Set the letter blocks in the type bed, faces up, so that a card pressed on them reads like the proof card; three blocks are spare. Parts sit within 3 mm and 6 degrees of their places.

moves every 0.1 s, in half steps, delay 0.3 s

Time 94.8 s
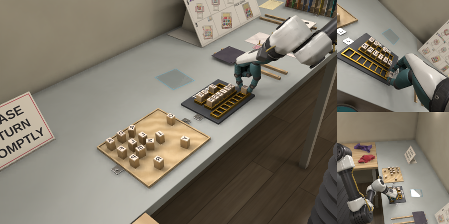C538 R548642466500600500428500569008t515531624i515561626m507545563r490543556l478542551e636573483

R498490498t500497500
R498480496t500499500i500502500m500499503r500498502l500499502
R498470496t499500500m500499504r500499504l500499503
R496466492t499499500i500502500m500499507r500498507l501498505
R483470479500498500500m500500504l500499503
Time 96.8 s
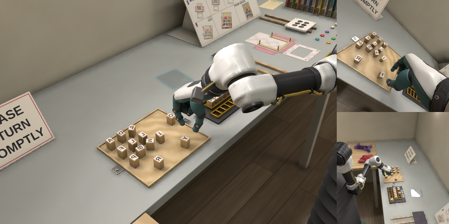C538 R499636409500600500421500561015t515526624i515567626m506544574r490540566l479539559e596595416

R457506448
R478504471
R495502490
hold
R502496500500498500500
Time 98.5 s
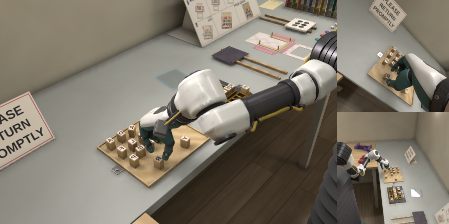C538 R485638392500600500419500559015t515526624i515567626m506544574r490540566l479539559e582586404

R502518498
R502512498
R502506498t500505500i500494500
R504502500
R502500500t500505500i500493500
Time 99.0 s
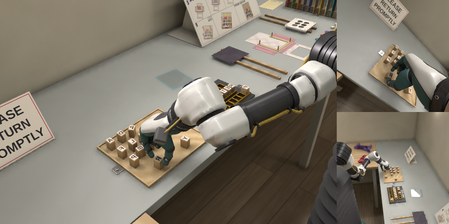C538 R485642392500600500419500559015t515526624i515567626m506544574r490540566l479539559e581586404

R502500500t500505500i501495500
R502496498t500504499i501495498
R504484498t500508498i501491497m500500498r500500498l500500498
R504468498t501512496i501488495m500500497r500500497
R504452502m500500497l501500497
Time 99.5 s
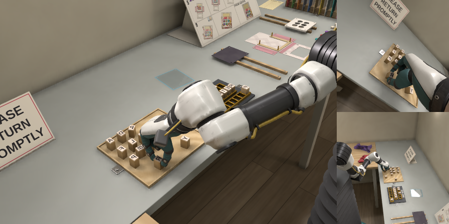C538 R485643392500600500419500559008t515530625i516562626m506544574r490540566l479539559e581586404

R503444510t501513496i502488496m500500497r500500497
R508456538500502500500m500500497r500500497l501501497
R514472571m500500497
R522488605500504500500t502512497m500500497r500500497l500500498
R529492626500504500500m500500497l500500498
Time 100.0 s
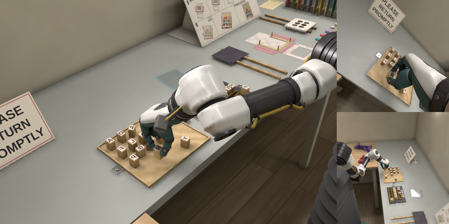C538 R486634395500600500419500559006t515531624i516560625m506544570r491540561l479539556e583587406

R539498636500506500500m500500497r499501497l500500498
R547496631
R557496621500504500500m500500497l500501499
R568496612502504500500
R581498599502506500500m500501498r500501499l500501499
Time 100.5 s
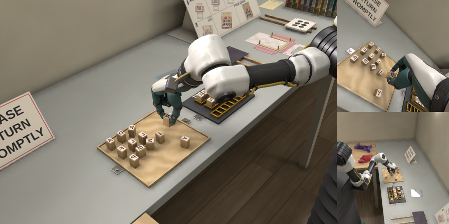C538 R493633425500600499422500562006t516531624i516560625m507544565r490541558l479540552e591594430

R589498587500506500500
R602496576500506498500
R613496566t501512497r500501499l500501499
R623498557502504498500
R626500549500504500500
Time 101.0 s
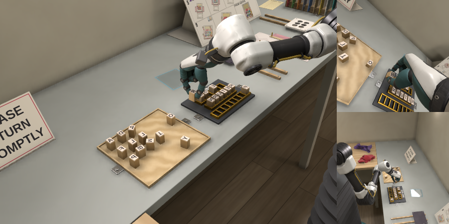C538 R513632449499600500424500565006t516532624i516560625m507545563r490542557l478541551e608591460

R614500538500506500500
R593502527
R559510515
R528518506
R508520500
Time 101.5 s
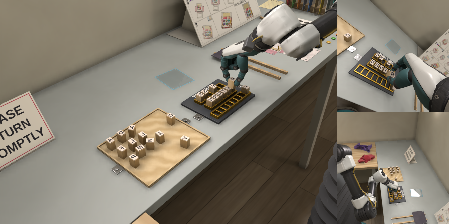C538 R541633461499600500427499568005t516533624i516560625m507545563r490542556l478542551e630576483

R500518498
hold
hold
R500498498
hold
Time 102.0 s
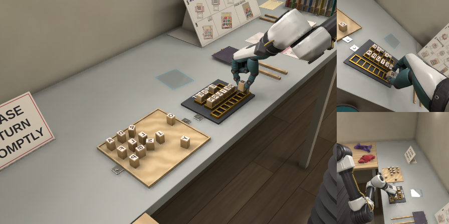C538 R545637462500600500427500568005t516533624i516560625m507545563r490542556l478542551e634575482

hold
hold
R498498496
R496498496
R496498496
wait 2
R500506496
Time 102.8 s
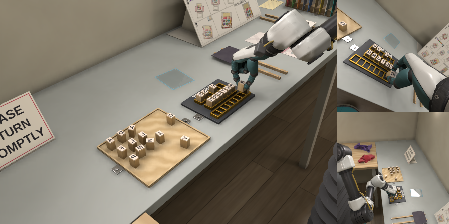C538 R545637462500600500427500568005t516533624i516560625m507545563r490542556l478542551e634576482

R502514494
R502516494502500498500
R500514496
R498512498t500510497i502489497r500501500
R498512498
hold
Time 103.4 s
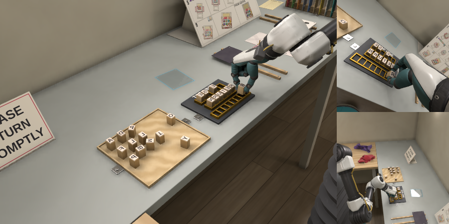C538 R545640462500600500427500568005t516533624i516560625m507545563r490542556l478542551e635578478

hold
R500498498
hold
hold
R500502498
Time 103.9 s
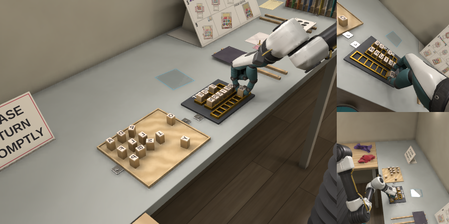C538 R545642462500600501427500568005t515533624i516560626m507545563r490543556l478542551e636579477

R500504498t501508497i501491497
R498506496t500503499i500497499
Rt500499500i500501500
Rt500497500i500502500
R500496498t500496500i500503499
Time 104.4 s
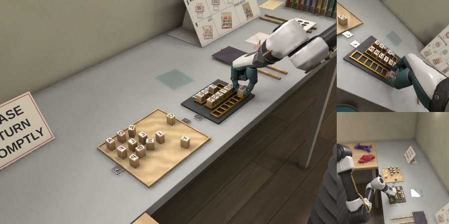C538 R545643462500600501427500568007t515532624i516561626m507545563r490543556l478542551e636579477

R500490498
R500480498i500502500
R498470498i500502500m500499502r500499501l500499501
R494464496t500499500i500502500m500499505r500499502l501497503
R477468487m500500506r500498506l500499504
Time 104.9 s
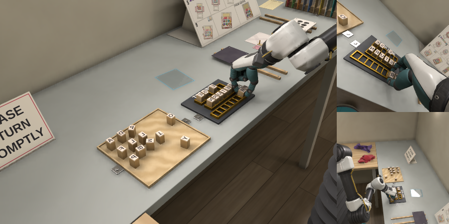C538 R545642462500600501427500568013t515528624i516565625m507545563r490543556l478542551e636579478

R455476474t500499500m500500506r500499504l501498504
R424486456500498500500m500500502r500497504l501499506
R397492442m500500502r500498503l501499504
R379496433m500500502r500499503
R376498431i499500500l500500501
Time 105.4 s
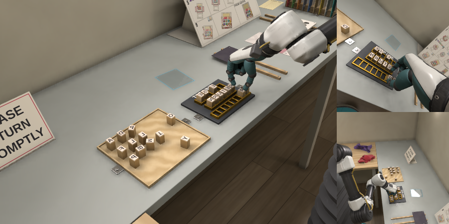C538 R540636459500600501427500568014t515527624i516568625m507544570r490541561l478539555e629583474

R374498429m499500502r500500502l500500501
R376498431500498502500m499500502r500500502
R387502438r500501501
R405506447m500500502r500501501
R436506462
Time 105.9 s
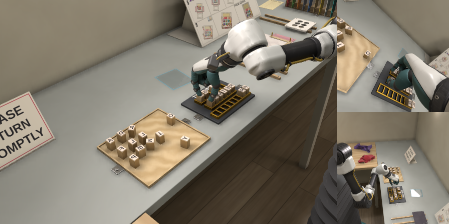C538 R510636443501600500426500567014t515527624i515568625m506544572r490539565l479539559e603595447

R465504478m500500501
R488502493
hold
hold
hold
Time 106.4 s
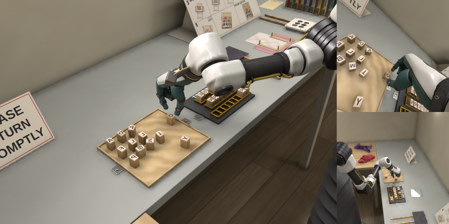C538 R492637433500600500426500567014t515527624i515568625m506544574r490540566l479539559e589593435

hold
hold
R504496500
hold
hold
hold
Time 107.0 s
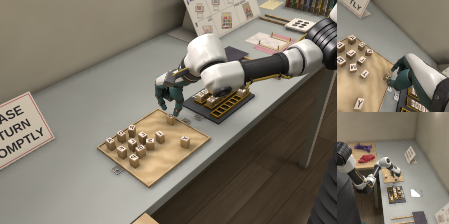C538 R492638433500600500426500567014t515527624i515568625m506544574r490540566l479539559e589593435

R502508500
R502518500
R502522498
R502518498
R502512498
R502508498t500504500i500495500
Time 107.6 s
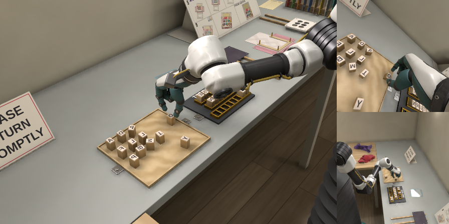C538 R492640433500600500426500567014t515527624i515568625m506544574r490540566l479539559e590594435

hold
R502500498t500504500i500495500
Rt500504500i500495500
R502496500t500501500i501494500
R502484500t501502499i501496498
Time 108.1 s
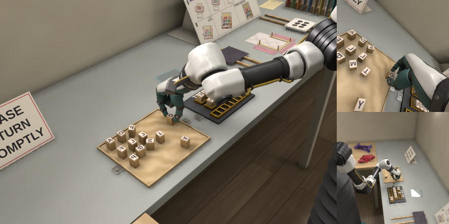C538 R492643433500600500426500567009t515530624i515564626m506544574r490540566l479539559e590594434

R502470500t501507498i501492497m500500498r500500498l500501498
R502452500t501513496i501491496m500500497r500500497l501500497
R506446504l501500497
R517456523i502491497m500500497r500500497l501500498
R532472546t501511497m500500497r500500497l500500498
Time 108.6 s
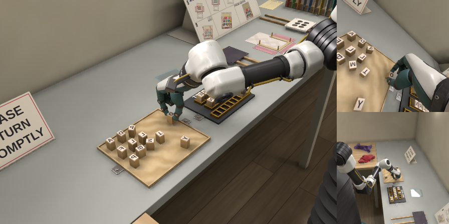C538 R492640433500600500426500567008t515530624i516561625m506544573r490540565l479539558e590594435

R552486569i501490497m500500497l500500498
R570492582500502500500i501490497m500500497r500500497l500500498
R594498579
R611498566m500500497r499500497l500501498
R628498547
